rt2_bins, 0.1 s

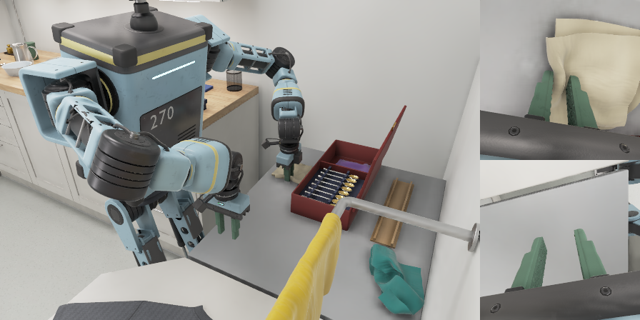R 327 -109 101, 1 0 -100, -100 0 -1, 34. L 304 338 15, -1 12 -99, 1 99 12, 17. Base. Camera 747 -718 750, -45 73 -50, 86 51 -2

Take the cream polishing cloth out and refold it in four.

0 128 128 128 128 128 128 176 128 129 128 128 128 128 229 128 128 128
